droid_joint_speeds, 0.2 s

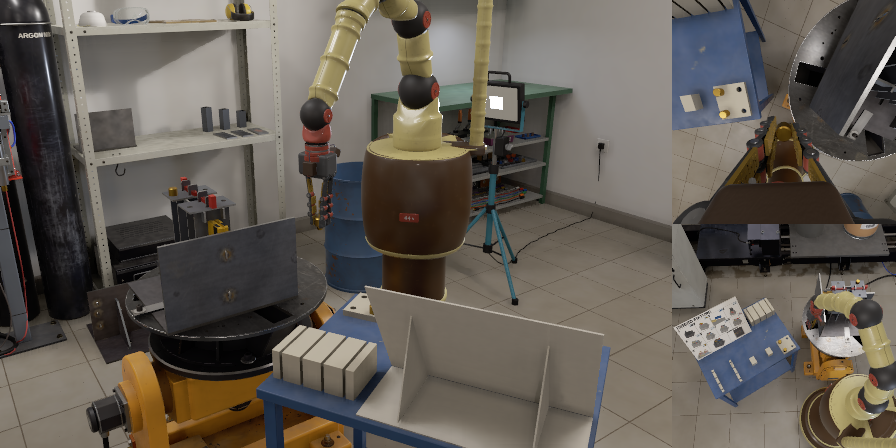R joints 23 15 37 92 1 35 -5, 531 -205 881, 1 1 -100, -32 -95 -1, 23. Torso joints 225. Base. Camera 2057 208 1439, -91 -22 -34, -23 97 -1

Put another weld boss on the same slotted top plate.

[0.42, -0.13, -0.17, -0.04, 0.01, 0.34, -0.06, 1.00, 0.000, 0.000, 0.000, 0.00]
